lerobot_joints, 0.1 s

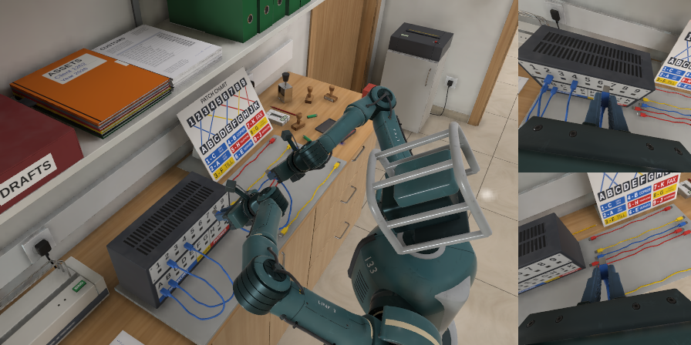R joints 136 57 -118 131 -106 87 95, 444 -270 247, 60 -29 -74, -42 -91 1, 14. L joints 123 9 -110 101 -112 61 89, 530 -61 251, 74 -19 -64, -25 -97 0, 14. Torso joints 404. Base. Camera 168 709 1150, 24 -71 -66, -95 -31 0
{"right_j1.pos": 135.9, "right_j2.pos": 57.0, "right_j3.pos": -118.0, "right_j4.pos": 131.3, "right_j5.pos": -106.4, "right_j6.pos": 87.0, "right_j7.pos": 95.1, "right_grip.pos": 12, "left_j1.pos": 123.3, "left_j2.pos": 9.3, "left_j3.pos": -109.6, "left_j4.pos": 100.6, "left_j5.pos": -111.8, "left_j6.pos": 61.3, "left_j7.pos": 88.5, "left_grip.pos": 12, "t1.pos": 403.6, "forward.pos": 0.0, "left.pos": 0.0, "turn_left.pos": 0.0}

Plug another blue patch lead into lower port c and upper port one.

{"right_j1.pos": 135.9, "right_j2.pos": 57.0, "right_j3.pos": -118.0, "right_j4.pos": 131.3, "right_j5.pos": -106.3, "right_j6.pos": 87.0, "right_j7.pos": 95.1, "right_grip.pos": 0, "left_j1.pos": 123.3, "left_j2.pos": 9.3, "left_j3.pos": -109.6, "left_j4.pos": 100.6, "left_j5.pos": -111.8, "left_j6.pos": 61.4, "left_j7.pos": 88.5, "left_grip.pos": 0, "t1.pos": 403.6, "forward.pos": -5.4, "left.pos": 27.0, "turn_left.pos": 1.2}
